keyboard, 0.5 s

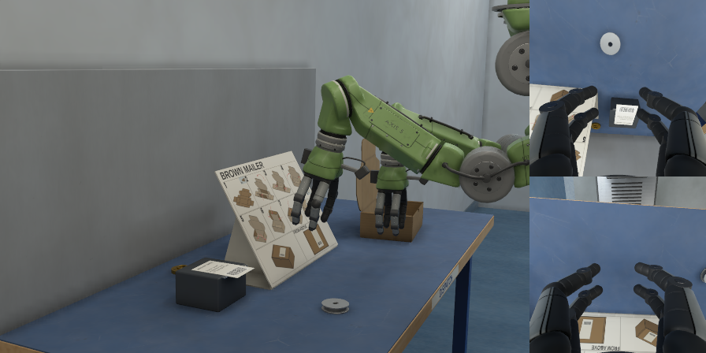R 308 384 1550, 0 100 0, -38 0 -92, 48, tips 19 -32 147, 18 32 147, -18 32 147, -18 -32 147. L 97 308 1318, -22 97 9, -39 0 -92, 59, tips 18 38 147, 18 -37 147, -18 -37 147, -18 37 147. Base. Camera 1350, 0 17 99, 100 0 0

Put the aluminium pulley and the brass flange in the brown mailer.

R> x1 B 28 132 -2.4
